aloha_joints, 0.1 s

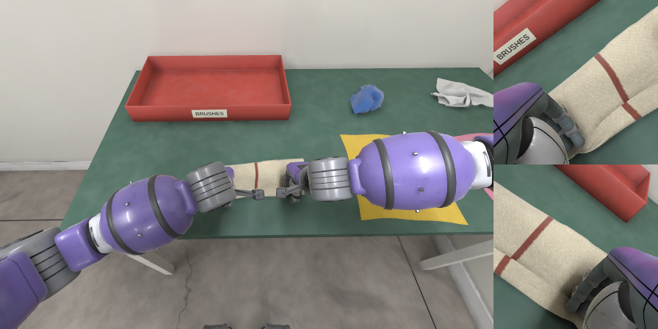R joints 94 46 -113 119 26 -64 93, 412 -123 21, -12 -1 -99, 99 7 -12, 26, tips 15 27 124, 21 67 125, 4 70 125, -12 67 121. L joints 50 29 -64 117 10 -92 70, 399 50 20, -12 -1 -99, -99 -7 12, 27, tips 15 -27 124, 21 -67 125, 5 -71 125, -12 -67 121. Torso joints 470. Base. Head 0 55. Camera 139 0 547, 57 0 -82, 0 -100 0
[0.867, 0.506, -1.109, 2.035, 0.178, -1.597, 1.224, 0.28, 0.015, -0.027, 0.124, 0.021, -0.067, 0.125, 0.005, -0.071, 0.125, -0.012, -0.067, 0.121, 1.637, 0.797, -1.979, 2.080, 0.459, -1.117, 1.620, 0.27, 0.015, 0.027, 0.124, 0.021, 0.067, 0.125, 0.004, 0.070, 0.125, -0.012, 0.067, 0.121, 0.470, 0.000, 0.000, 0.000, -0.002, 0.961]

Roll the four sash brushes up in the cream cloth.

[0.861, 0.507, -1.112, 2.045, 0.172, -1.602, 1.228, 0.27, 0.015, -0.027, 0.124, 0.021, -0.067, 0.125, 0.004, -0.068, 0.126, -0.012, -0.067, 0.122, 1.632, 0.802, -1.979, 2.092, 0.452, -1.124, 1.625, 0.26, 0.015, 0.027, 0.124, 0.021, 0.066, 0.125, 0.004, 0.067, 0.125, -0.012, 0.067, 0.121, 0.470, 0.000, 0.000, 0.000, 0.001, 0.961]
